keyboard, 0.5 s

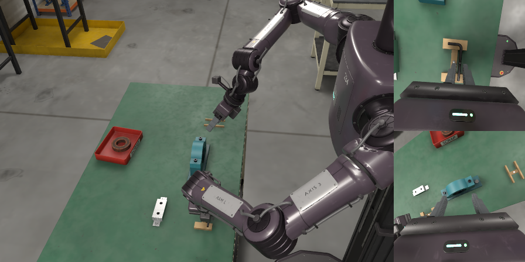R 27 871 1037, -49 87 7, 46 19 87, 60. L -2 1050 765, 5 95 31, 99 0 -16, 16. Base. Camera 1076, -3 66 75, 100 4 0

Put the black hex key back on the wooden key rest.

L> d25 r77 s23 k1 q4 j14 z40
